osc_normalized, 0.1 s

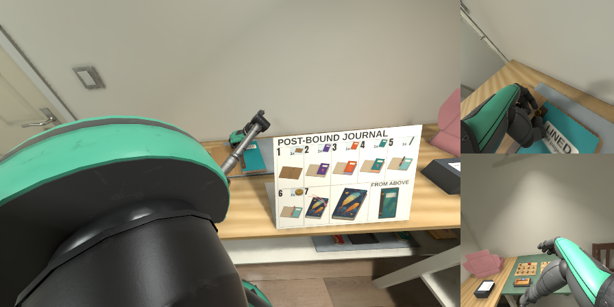R 380 -427 568, 67 43 -60, 67 -71 24, 96, tips 15 -12 123, 21 106 124, 4 106 125, -13 107 122, -28 104 102. L 427 608 27, 7 14 -99, 60 -80 -7, 8, tips 17 -29 107, 18 -61 108, 6 -43 74, -9 -40 65, -21 -38 59. Base. Head 58 38. Camera 88 73 532, 36 67 -65, 84 -53 -8

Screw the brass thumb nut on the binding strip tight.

[0.000, 0.000, 0.000, 0.000, 0.000, 0.000, -1.00, 0.000, 0.000, 0.000, 0.000, 0.000, 0.000, 0.000, 0.000, 0.000, 0.000, 0.000, 0.000, 0.000, 0.000, 0.000, 0.000, 0.000, 0.000, 0.000, 0.000, -0.007, 0.88, 0.000, -0.006, -0.004, 0.000, 0.000, 0.000, 0.000, 0.000, 0.000, 0.000, 0.000, 0.000, 0.000, 0.000, 0.000, 0.000, 0.000, 0.000, 0.000, 0.000]
